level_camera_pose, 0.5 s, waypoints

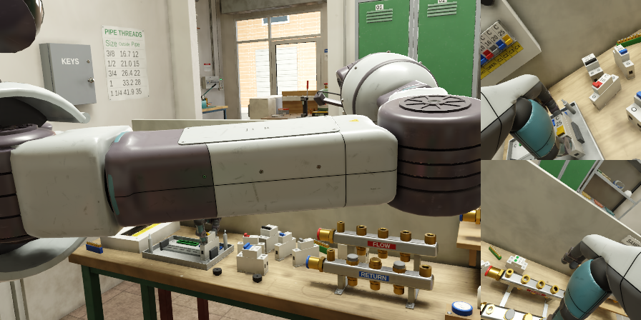R 307 239 1016, 1 100 0, 64 0 77, 119, tips 21 -14 152, 30 130 154, 6 130 155. L -119 463 1263, 0 100 0, -47 0 -88, 22, tips 22 -30 153, 23 -89 154, 9 -56 78. Base. Camera 1421, -1 19 98, 100 5 0
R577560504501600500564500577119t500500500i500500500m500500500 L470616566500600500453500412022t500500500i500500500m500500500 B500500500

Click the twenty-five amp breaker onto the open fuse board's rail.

L470614566499600499453499412007t503477494i503522495
